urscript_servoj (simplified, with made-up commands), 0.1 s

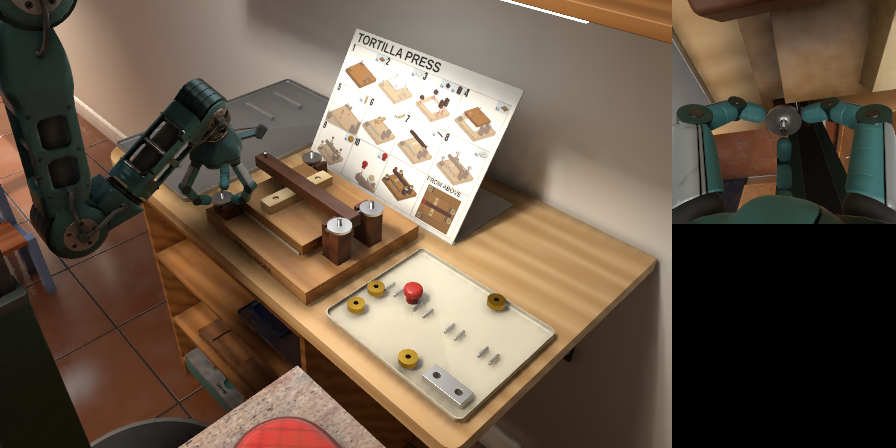R joints 6 -11 134 31 -94 139, 353 33 61, -1 1 -100, -70 -72 0, 44, tips 0 -31 136, 26 15 136, -26 15 136. Torso joints 749. Base. Camera -172 -780 723, 57 55 -61, 69 -72 -1
servoj([0.0992, -0.1967, 2.3395, 0.5375, -1.6386, 2.4234])
rq_move(178)
set_thumb([0.000, -0.031, 0.136])
set_index([0.026, 0.015, 0.136])
set_middle([-0.026, 0.015, 0.136])
set_torso([0.749])
set_base([0.000, 0.000, 0.0000])

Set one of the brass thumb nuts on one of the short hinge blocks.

servoj([0.0981, -0.1889, 2.3538, 0.5378, -1.6572, 2.4356])
set_index([0.026, 0.016, 0.136])
set_middle([-0.027, 0.015, 0.136])
set_base([0.000, 0.000, 0.0003])
